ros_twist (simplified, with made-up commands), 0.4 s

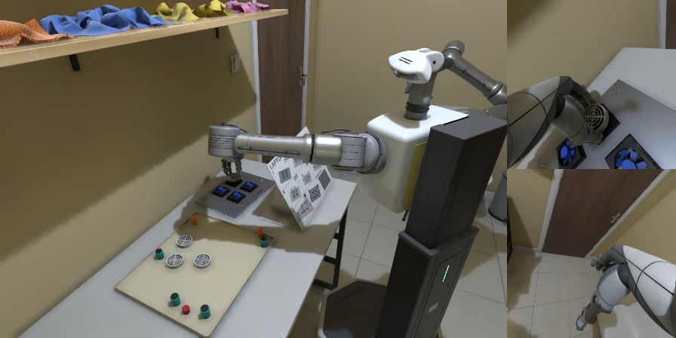R 427 -522 362, 0 0 -100, 100 0 0, 104, tips 9 -10 133, 25 112 135, 7 113 135, -11 113 131. L 676 379 53, 0 0 -100, -96 -26 0, 52, tips 13 -16 134, 26 -85 135, 7 -85 136, -11 -47 60. Base. Camera -539 856 819, 78 -38 -49, -46 -89 -5

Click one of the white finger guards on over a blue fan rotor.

right_twist: {linear: {x: 0.000, y: 0.000, z: 0.000}, angular: {x: 0.00, y: 0.00, z: 0.00}}
right_gripper: {position: 0.104}
right_thumb: {thumb_x: 0.000, thumb_y: 0.000, thumb_z: 0.000}
right_index: {index_x: 0.000, index_y: 0.000, index_z: 0.000}
right_middle: {middle_x: 0.000, middle_y: 0.000, middle_z: 0.000}
right_ring: {ring_x: 0.000, ring_y: 0.000, ring_z: 0.000}
left_twist: {linear: {x: 0.001, y: 0.000, z: -0.020}, angular: {x: 0.00, y: 0.00, z: -0.02}}
left_gripper: {position: 0.038}
left_thumb: {thumb_x: 0.000, thumb_y: 0.000, thumb_z: 0.000}
left_index: {index_x: 0.000, index_y: 0.000, index_z: 0.000}
left_middle: {middle_x: 0.000, middle_y: 0.000, middle_z: 0.000}
left_ring: {ring_x: 0.000, ring_y: 0.000, ring_z: 0.000}
cmd_vel: {linear: {x: 0.000, y: 0.000}, angular: {z: 0.000}}
